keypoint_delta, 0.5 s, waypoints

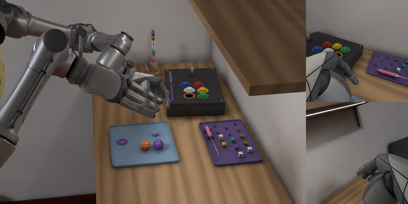R -47 557 1083, 56 66 50, 68 -2 -74, 104, tips 9 -10 133, 25 112 135, 7 113 135, -11 113 131. L 6 829 1526, 37 80 -46, -72 -6 -69, 28, tips 14 -20 134, 16 -82 136, 7 -47 80, -11 -43 71. Base. Camera 1680, -1 47 88, 100 2 0

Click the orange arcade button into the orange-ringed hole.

R500500499500501501500501501 L428528383525495504522492519t500500500i499500500m500500500r500500500 B500500500
